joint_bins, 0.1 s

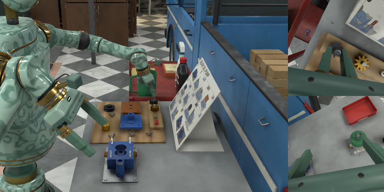R joints -5 61 53 141 120 -127 -99, 352 -431 345, 68 -2 -73, -15 -98 -12, 110. L joints 60 62 -67 85 -139 74 20, 541 452 71, 35 10 -93, 26 -96 0, 20. Torso joints 383. Base. Camera 438 -1152 763, 3 91 -40, 100 -3 1

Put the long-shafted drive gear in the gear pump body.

128 128 128 128 128 128 128 255 128 128 128 128 128 128 128 1 128 128 128 128
